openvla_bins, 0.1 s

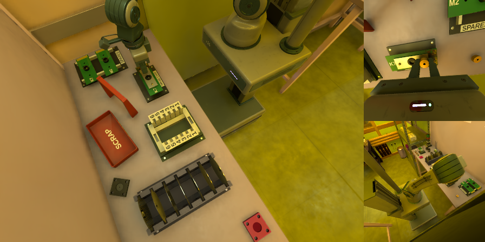R -147 -205 657, 3 37 93, -41 -85 35, 22. Base. Camera 1440, -4 -37 -93

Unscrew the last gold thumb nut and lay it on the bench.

128 128 129 129 143 166 76 128 128 128
